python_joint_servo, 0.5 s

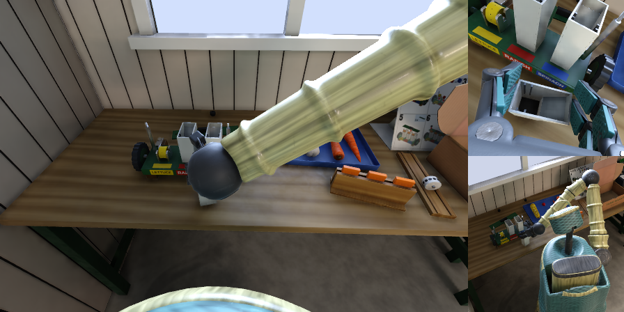R joints 133 5 74 136 63 59 112, 453 233 103, 58 40 -71, 57 -82 -1, 76. Torso joints 420. Base. Camera 127 31 496, 69 28 -67, 38 -93 0
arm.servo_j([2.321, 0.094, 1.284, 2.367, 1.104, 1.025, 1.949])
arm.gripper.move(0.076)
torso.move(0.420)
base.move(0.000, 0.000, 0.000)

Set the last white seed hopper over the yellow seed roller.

arm.servo_j([2.360, 0.130, 1.327, 2.300, 1.274, 0.909, 1.681])
arm.gripper.move(0.070)
